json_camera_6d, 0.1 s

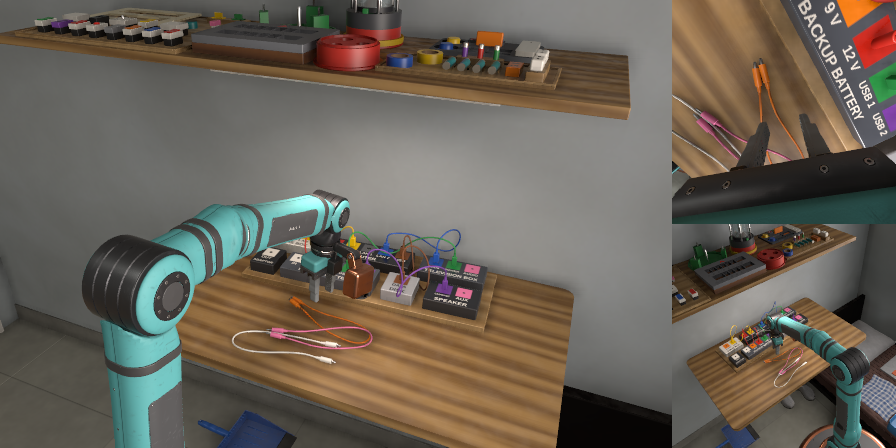R -34 163 1384, -6 85 52, 66 -36 66, 42. Base. Camera 864, 1 -88 -48
{"arm": {"position": [-0.034, 0.163, 1.384], "rotation": [-0.750, -0.385, 0.538, 0.659, -0.358, 0.662], "gripper": 0.042}, "base": [0.000, 0.000, 0.000]}

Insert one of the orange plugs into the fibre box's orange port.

{"arm": {"position": [-0.038, 0.195, 1.404], "rotation": [-0.749, -0.383, 0.540, 0.660, -0.358, 0.661], "gripper": 0.042}, "base": [0.000, 0.000, 0.000]}
